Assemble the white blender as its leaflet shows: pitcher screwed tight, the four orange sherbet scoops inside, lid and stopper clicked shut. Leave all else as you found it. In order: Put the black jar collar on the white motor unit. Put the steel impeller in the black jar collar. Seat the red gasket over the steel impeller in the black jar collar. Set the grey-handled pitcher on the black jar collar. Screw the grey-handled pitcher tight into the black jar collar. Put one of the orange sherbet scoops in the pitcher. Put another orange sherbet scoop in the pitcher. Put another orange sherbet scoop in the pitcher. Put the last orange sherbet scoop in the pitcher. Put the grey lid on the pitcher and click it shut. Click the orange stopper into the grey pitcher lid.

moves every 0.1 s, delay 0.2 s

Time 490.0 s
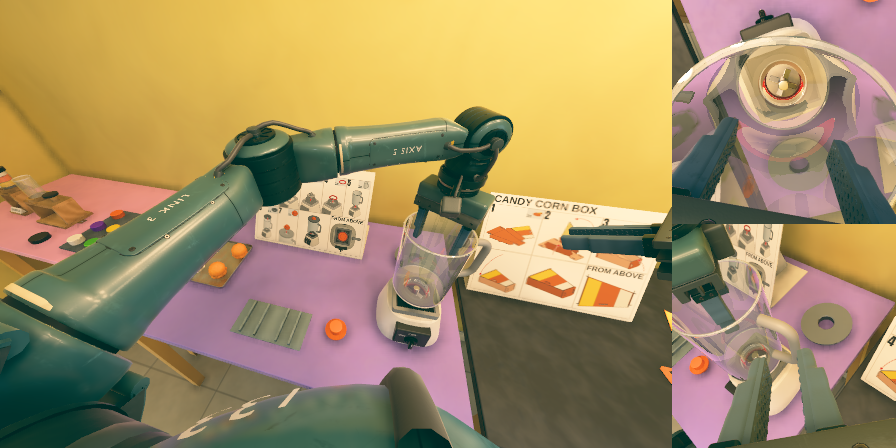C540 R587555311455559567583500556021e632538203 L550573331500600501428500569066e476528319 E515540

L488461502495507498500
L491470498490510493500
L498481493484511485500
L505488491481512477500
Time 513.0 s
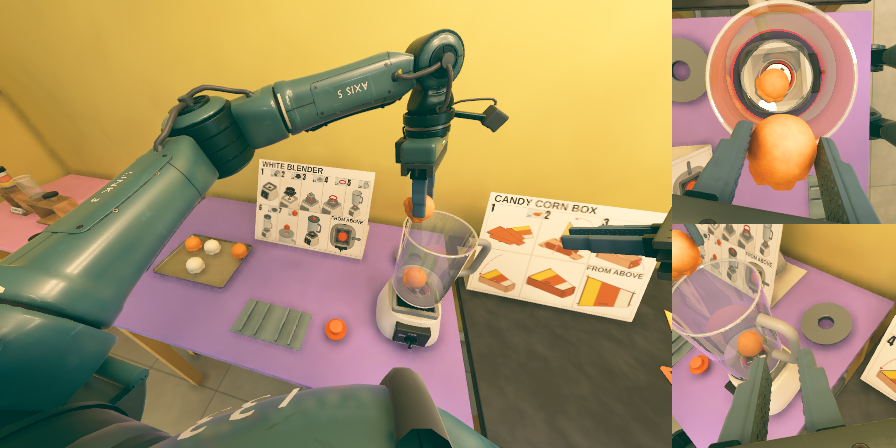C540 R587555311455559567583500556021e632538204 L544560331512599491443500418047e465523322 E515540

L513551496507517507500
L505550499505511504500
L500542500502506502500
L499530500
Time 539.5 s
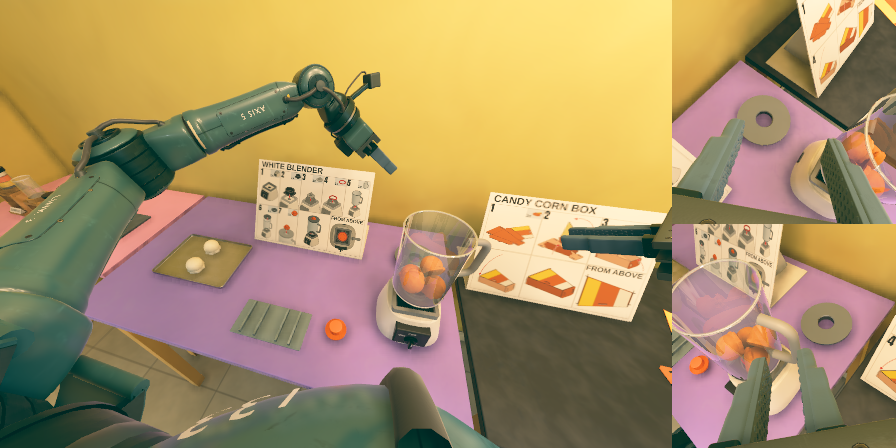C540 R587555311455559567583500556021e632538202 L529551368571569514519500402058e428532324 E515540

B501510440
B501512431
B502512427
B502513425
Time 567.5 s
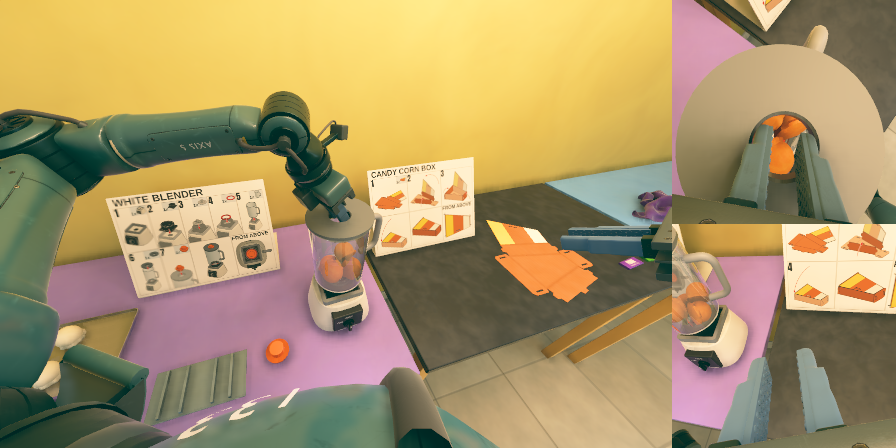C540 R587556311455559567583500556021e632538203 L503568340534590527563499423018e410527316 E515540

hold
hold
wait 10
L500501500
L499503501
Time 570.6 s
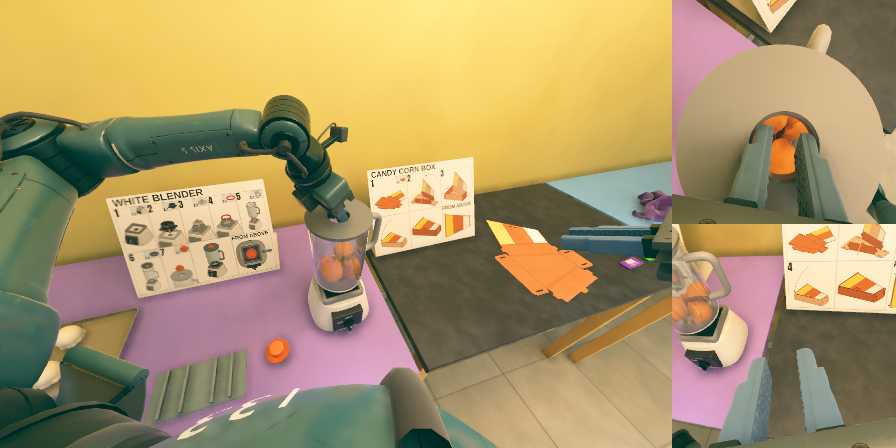C540 R587555311455559567583500556021e632538203 L502569341533590529563501423018e409527316 E515540

hold
hold
hold
hold
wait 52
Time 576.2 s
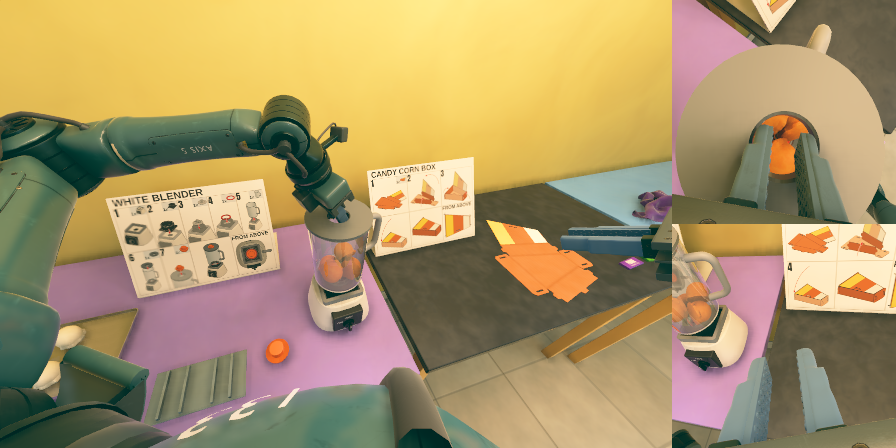C540 R587556311455559567583500556021e632538203 L502569340533590529564501423018e409527316 E515540

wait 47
R492505499500499500535 L501498498498500498494
R482511499500497500500
R471520499501495501500 L501498498498500498492
R463526499501494501500 L500499500498500499500
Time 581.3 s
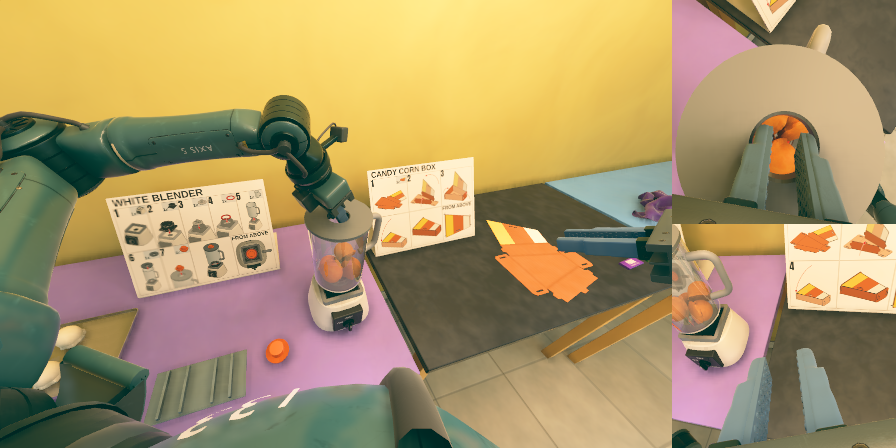C540 R584558311454559566582500558021e632541205 L502569340534590528563500423012e409527316 E515540

R454532499501493501500
R449535499501492501500 L500498501
R447537499501491501500 L500491501
R447536499501491501500 L500483501501500499500
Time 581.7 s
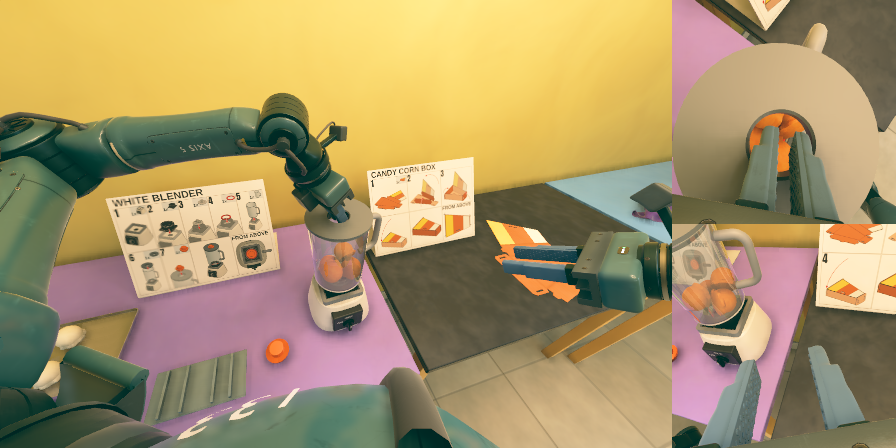C540 R566571311446558562575500566046e631556213 L502568340535590527563498423010e409527316 E515540

R447536498501491502500 L496478504504499495503
R447535497501491502500 L490477509508497491500
R445534497501491501500 L479478517511496487500
R445533496501491500500 L469480523513495484500
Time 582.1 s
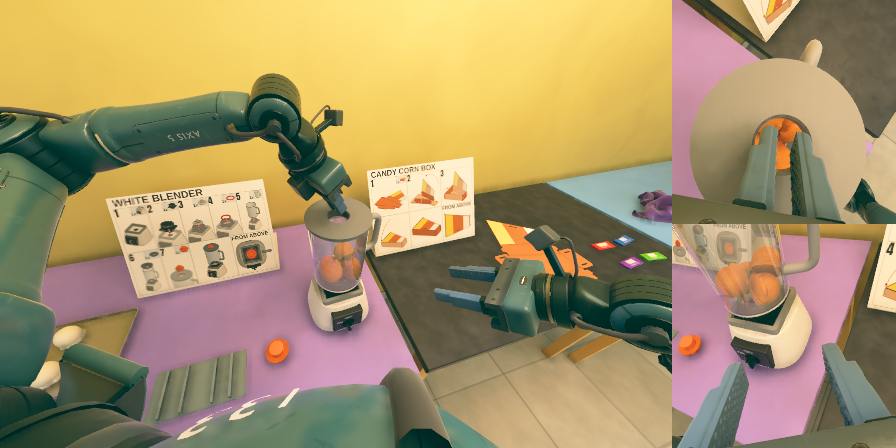C540 R543586310437555555566500575056e624575224 L501560342540586533565499424013e405526314 E515540

R445532495500491500500 L463483525514495484500
R444531494500490500500 L464486523513495486500
R444531493500490500500 L472489518509496490500
R444530492500490500500 L482492512506498493500
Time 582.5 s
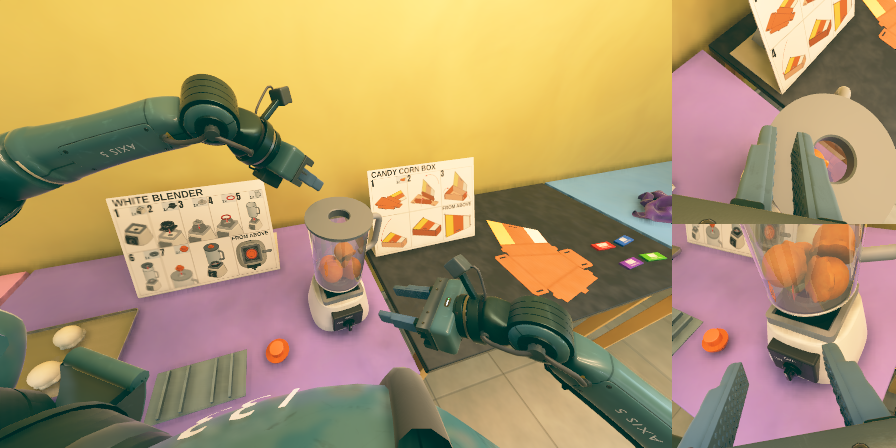C540 R520600309430555546555500584056e611591233 L487552352554567551570498428013e388532300 E515540

R445529491499490500500 L491495506
R444529491499490499500 L497498502
R445530491499490499500
R446531492500490499500
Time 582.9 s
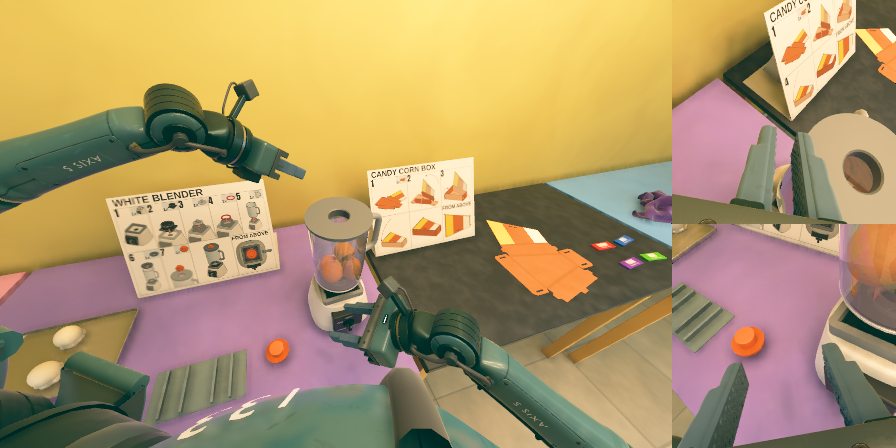C540 R496613305424556535542500591056e594601241 L481550355557561555571497429013e383534295 E515540

R453530494500492499500
R461527497500494499500
R473521500500496499500
R484515502
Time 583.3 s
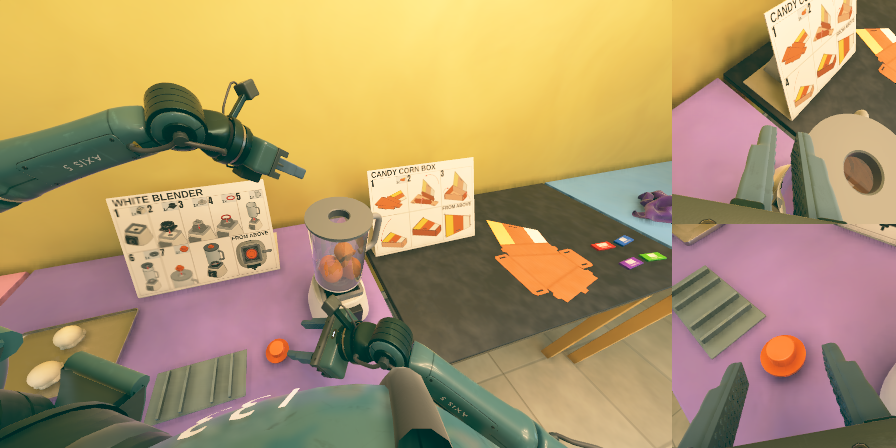C540 R475626303422557525530500595056e579606246 L482550355557561555571497429013e383534295 E515540

R493508502500499500500
hold
hold
hold
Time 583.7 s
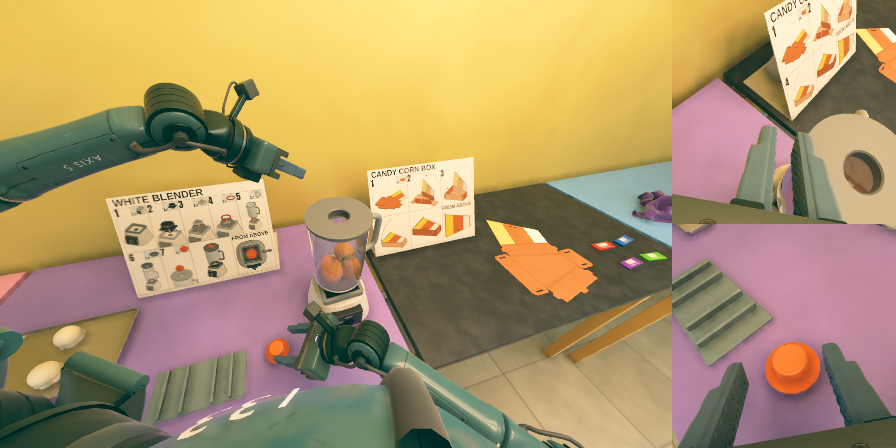C540 R471630304421557523528500596056e575607248 L482550355557561555571497429013e383534295 E515540

hold
R494505501
R488511503
R483519505499500500500
R482524506
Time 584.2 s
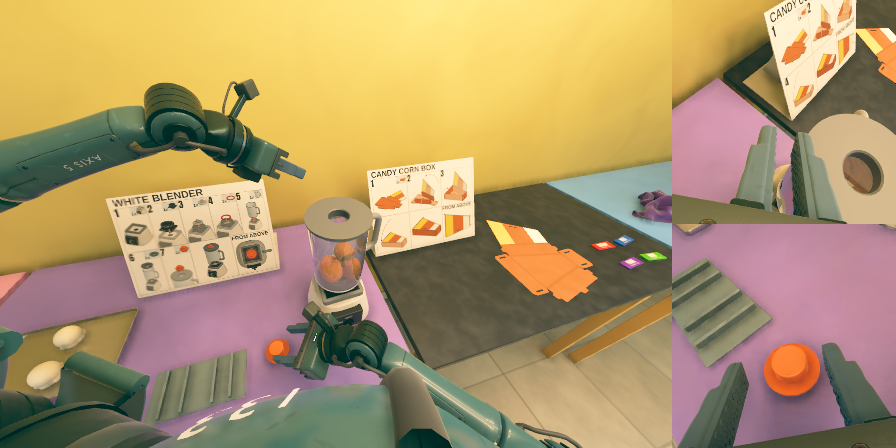C540 R469632304421557523528500596056e573607248 L482550355557561555571497429013e383534295 E515540

R487522504
R493517501
R498510500
hold
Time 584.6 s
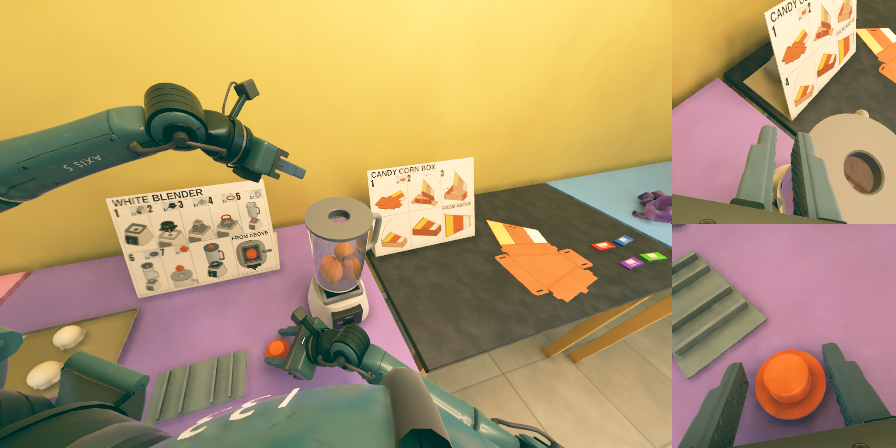C540 R463641306421557523528500596056e567608249 L482550355557561555571497429013e383534295 E515540

hold
hold
R500500500500500499460
R500500500500500500460
R500500500500500500460
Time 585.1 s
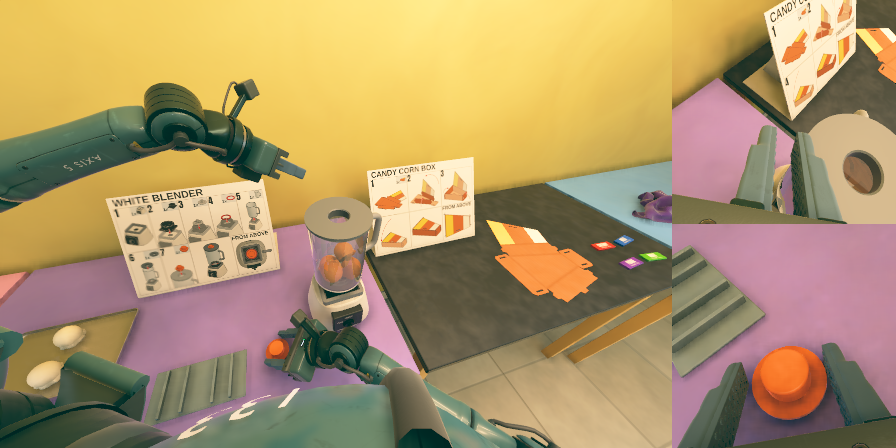C540 R463642306422558523528500596054e567608249 L482550355557561555571497429013e383534295 E515540

R501500500500500500460
R500500500500500500464
hold
R500495500
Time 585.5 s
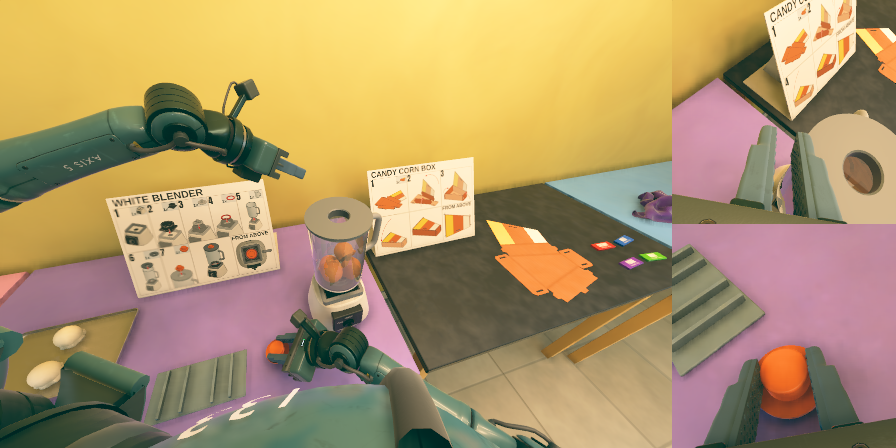C540 R463642306422558523528500596032e567608249 L482550355557561555571497429013e383534295 E515540

R500485500
R500472500500501500500
R501459501
R502448502500501500500
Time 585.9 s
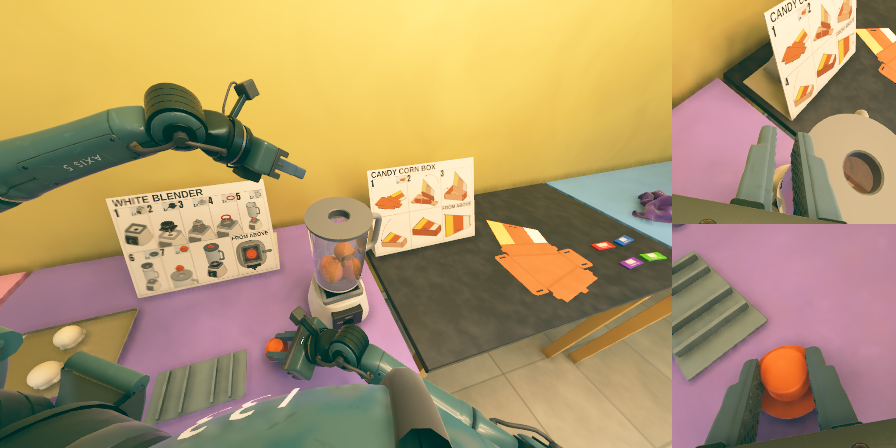C540 R463636306422558523529500596032e567608250 L482550355557561555571497429013e383534295 E515540

R503440502
R504436502500501500500
R505435502500501500500
R507436504500502500500
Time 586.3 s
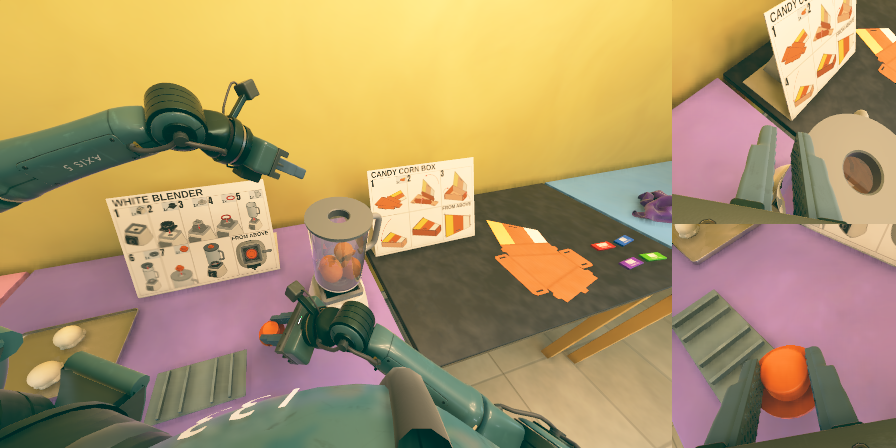C540 R464611307422558524530500595032e568605256 L482550355557561555571497429013e383534295 E515540

R509437506
R512437508500502501500
R514438510500502501500
R518440514500502500500
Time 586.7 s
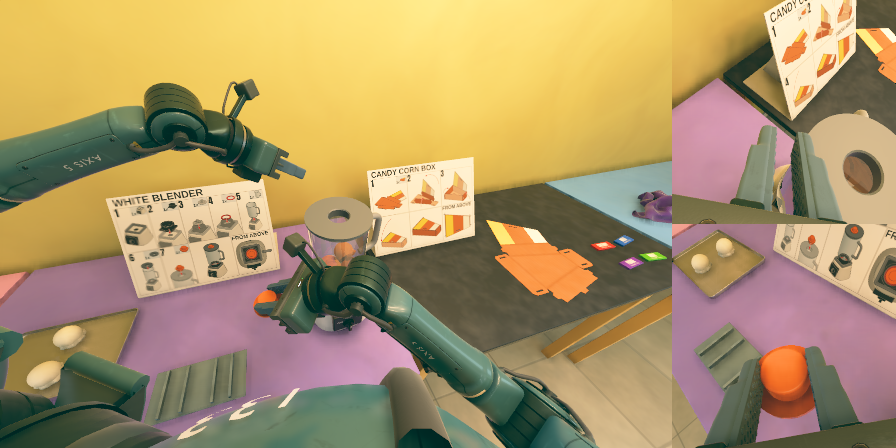C540 R468584309423558527533500595032e566597268 L482550355557561555571497429013e383534295 E515540

R522443519500502500500
R526448525500503500500
R531456532500503500500
R536467539500503500500e512476514
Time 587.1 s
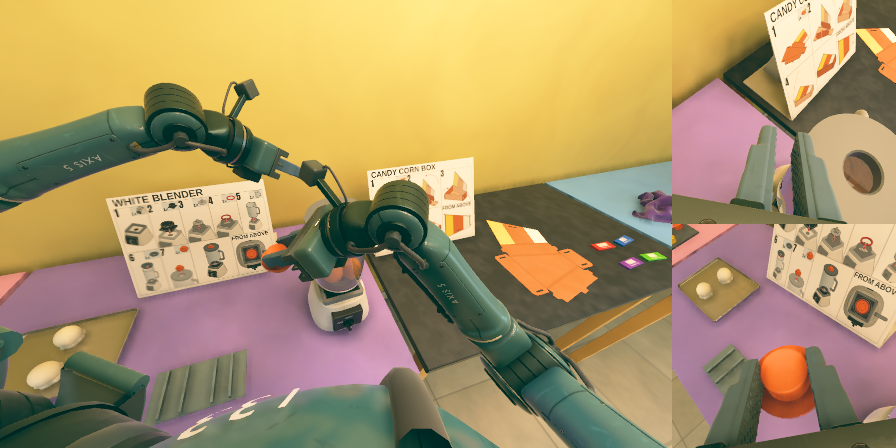C540 R477560316424558529536500593032e567584280 L482550355557561555571497429013e383534295 E515540

R540480545500504500500e514483507
R538493545500504500500e515490502
R534506540501503500500
R525514529501503500500
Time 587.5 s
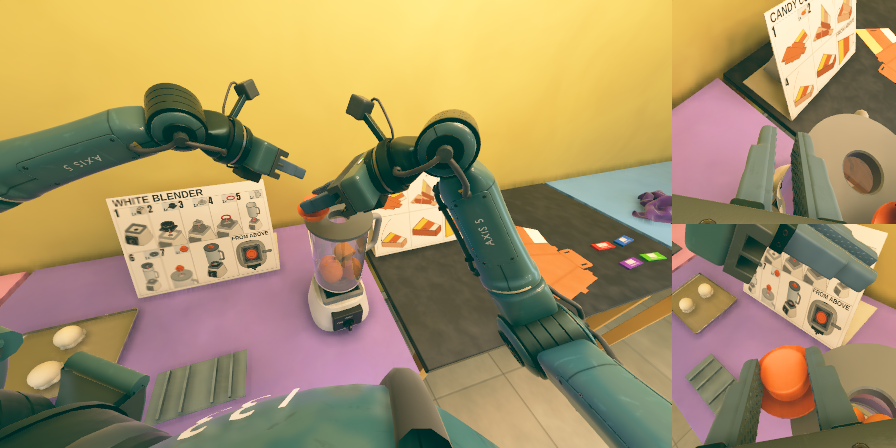C540 R493550333425558533540500592032e573576284 L482550355557561555571497429013e383534295 E515540

R514517517500503500500
R505513507
R501507502
hold
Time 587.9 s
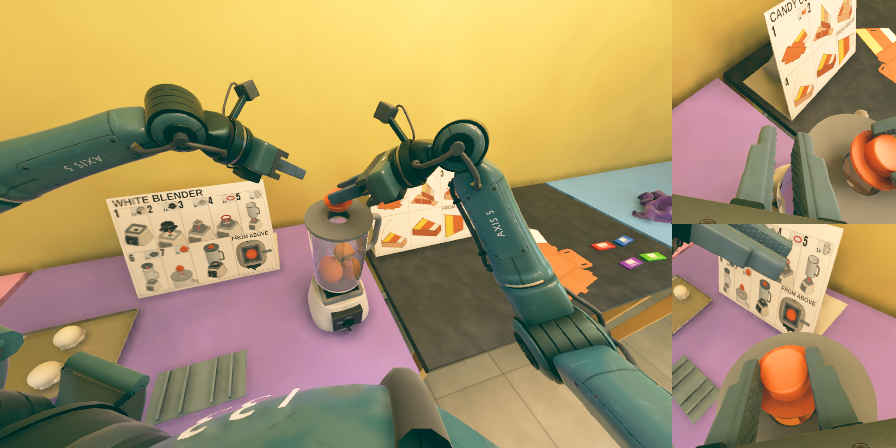C540 R500556342426557535543500590032e576578282 L482550355557561555571497429013e383534295 E515540

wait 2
R500501499
R500502498
R500504497
R500504496
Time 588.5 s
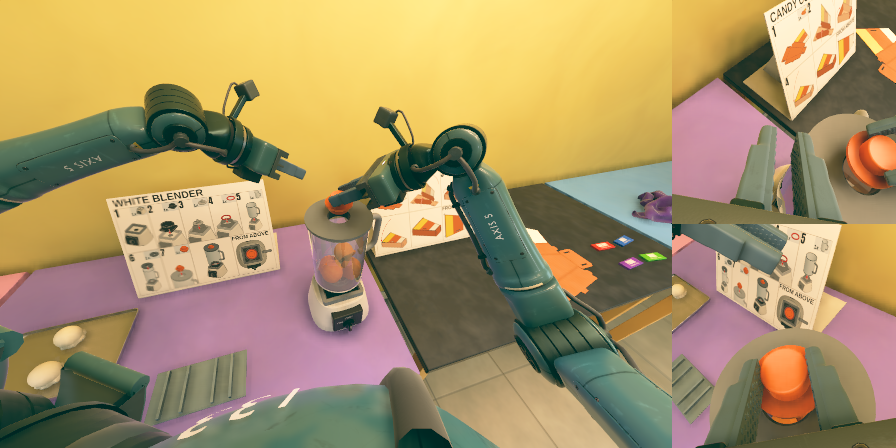C540 R500557342426558535543500590032e577578281 L482550355557561555571497429013e383534295 E515540

R500505496
R500505498
R500506500
R500506500
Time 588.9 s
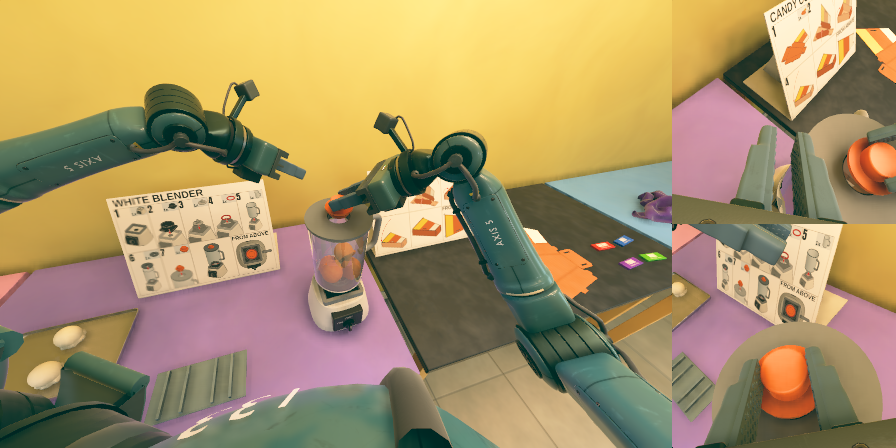C540 R500559340426558535543500590032e577580280 L482550355557561555571497429013e383534295 E515540

R500506500
R500505500
R500506500
R500506500
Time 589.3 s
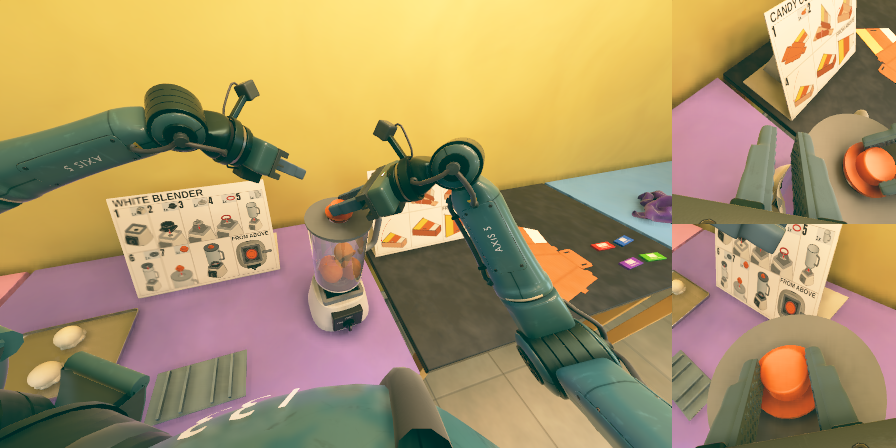C540 R500561340426558535543500590032e577581279 L482550355557561555571497429013e383534295 E515540

R500506500
R500506500
R500508500
R499511500
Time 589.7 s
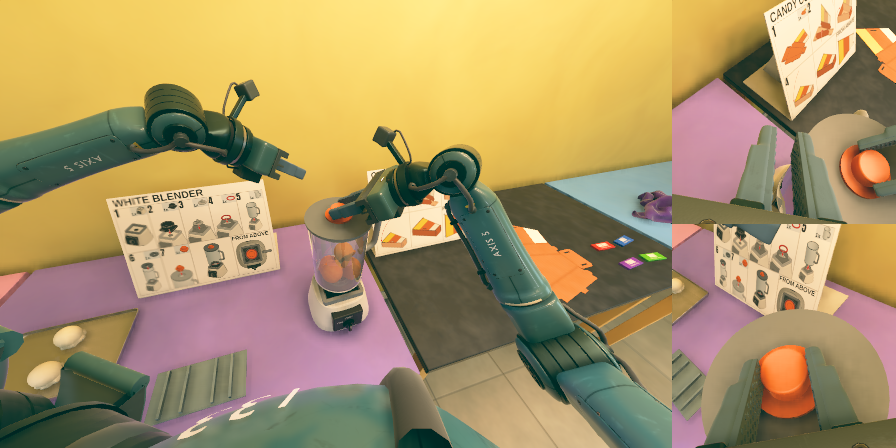C540 R500563340426557536543500590032e578582278 L482550355557561555571497429013e383534295 E515540

R499513501
R499515501
R499517501
R499520501498500497500
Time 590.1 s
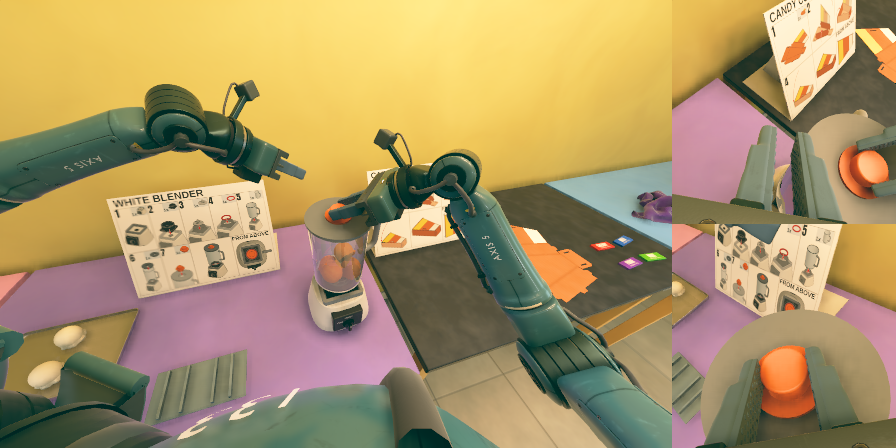C540 R500563341425555536543499590032e578583278 L482550355557561555571497429013e383534295 E515540

R498522501e496508496
R498525501
R500501502499500500500
hold
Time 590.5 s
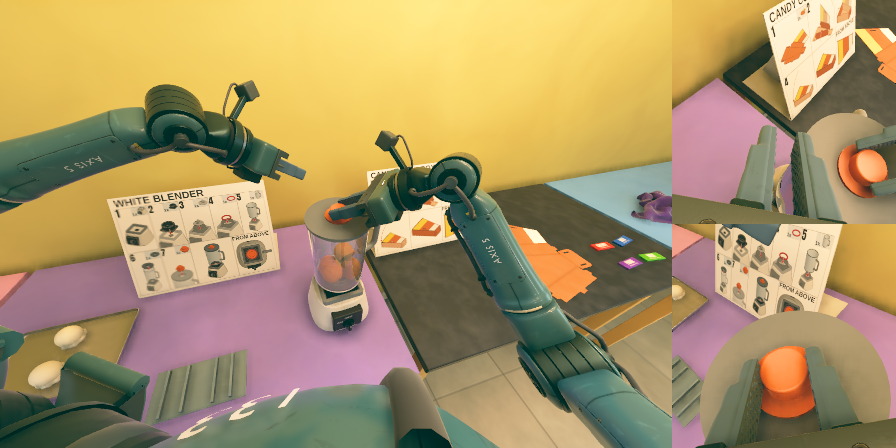C539 R500563341424553538544498590032e577585277 L482550355557561555571497429013e383534295 E515540

hold
hold
hold
hold
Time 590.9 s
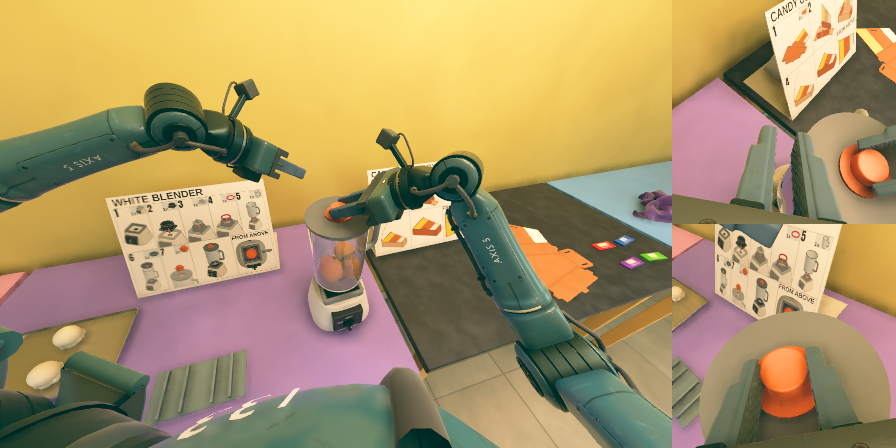C540 R500563341424554537544499590032e577584277 L482550355557561555571497429013e383534295 E515540

R500500501
R500498501
hold
hold
hold
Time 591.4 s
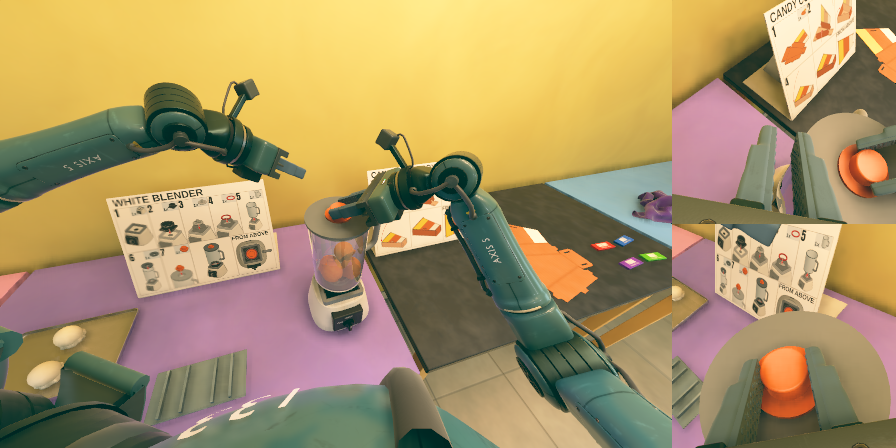C540 R500563341424554537544499590032e577584277 L482550355557561555571497429013e383534295 E515540

hold
hold
R500500500
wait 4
R500500500
hold
hold
R500500500500500500514
hold
hold
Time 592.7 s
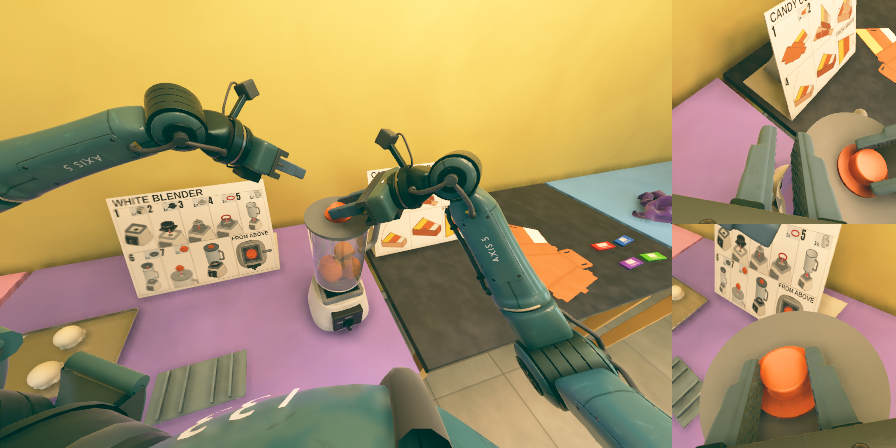C540 R500563341425554537544499590034e577584277 L482550355557561555571497429013e383534295 E515540

hold
R500498500
R500490500
R502482499
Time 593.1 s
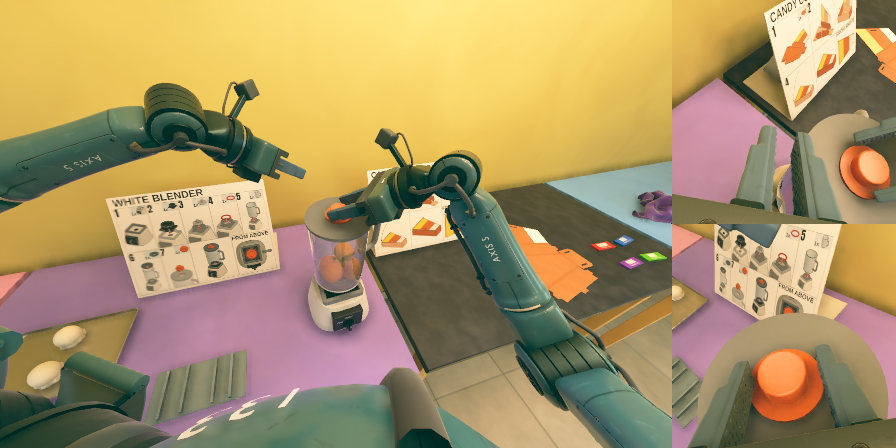C540 R500562341425554537544499590046e577584277 L482550355557561555571497429013e383534295 E515540

R507479496
R515481492499501500500
R528487486499502499500
R540493481499503499500
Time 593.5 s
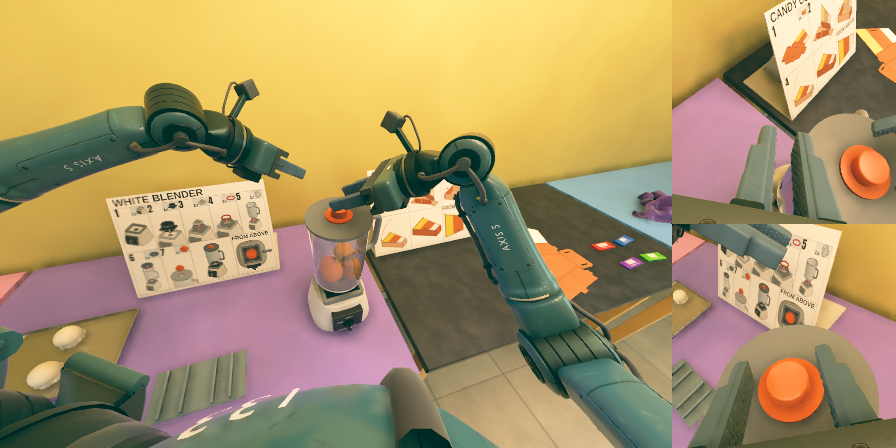C540 R503555339425554537544499590046e579580279 L482550355557561555571497429013e383534295 E515540

R550498476499503499500e531508478
R553501474499502499500e532510473
R549503475499502499500e530508472
R542503478499502499500e526506474
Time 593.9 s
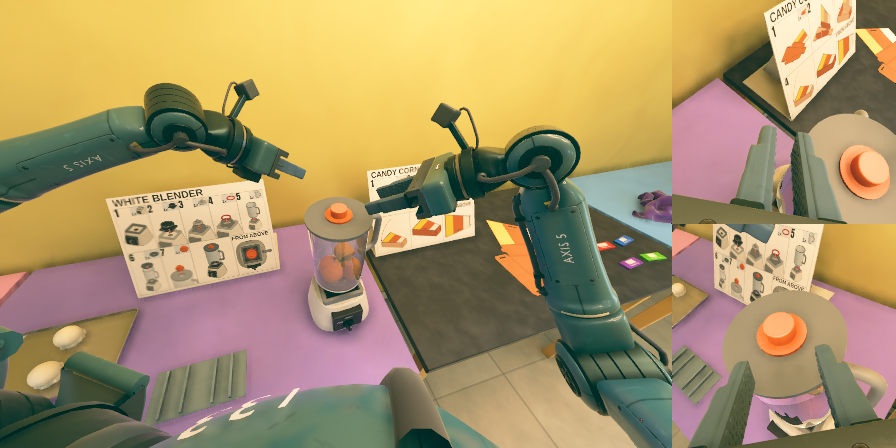C540 R522553329427556540548500588046e592582271 L482550355557561555571497429013e383534295 E515540

R531501484
R520501489
R509500495
hold
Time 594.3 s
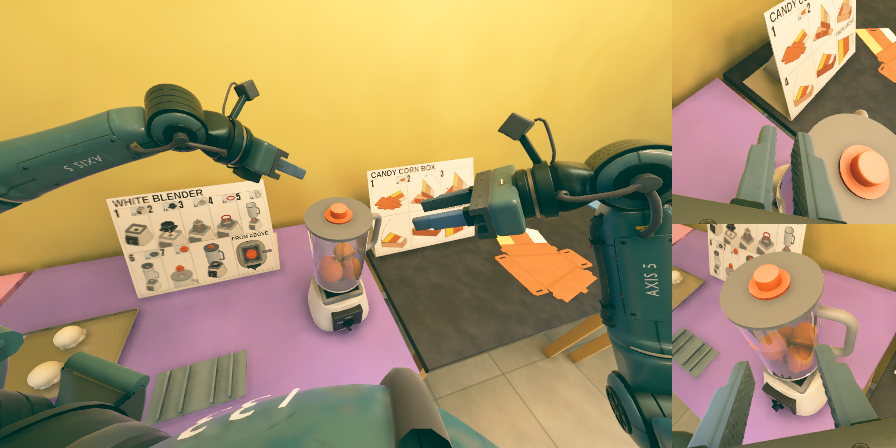C540 R536554322428556541550500587046e600584262 L482550355557561555571497429013e383534295 E515540

hold
hold
hold
hold
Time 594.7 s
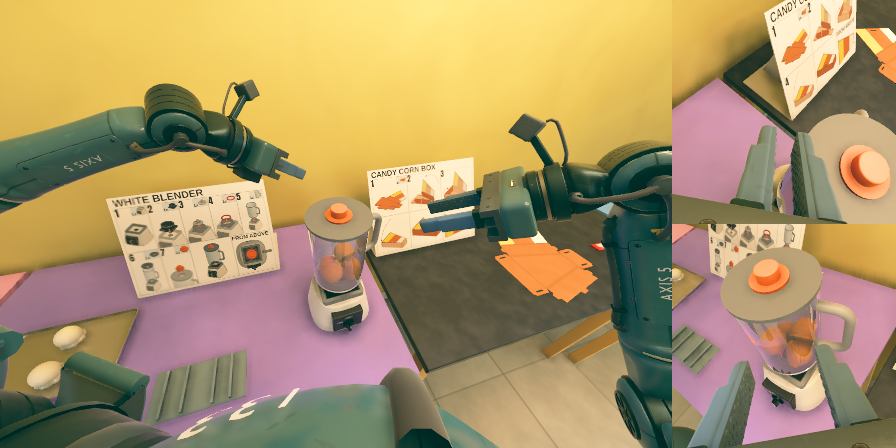C540 R537554322428557541549500587046e601584262 L482550355557561555571497429013e383534295 E515540

hold
hold
hold
hold
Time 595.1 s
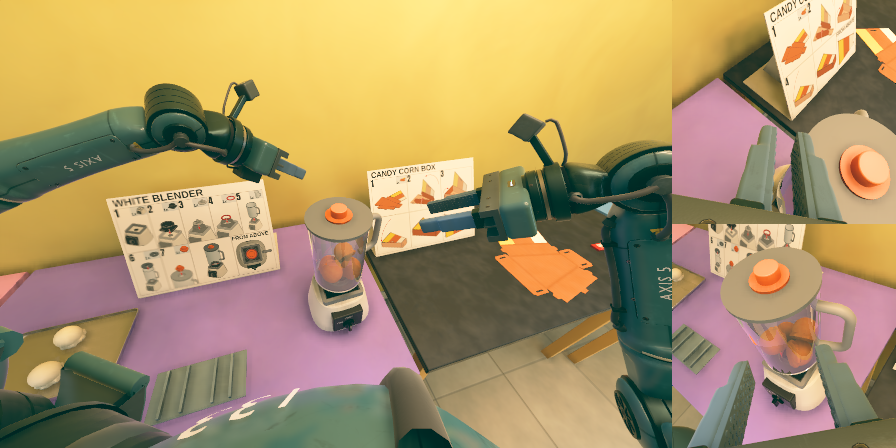C540 R537554322428557541549500587046e601584262 L482550355557561555571497429013e383534295 E515540

done
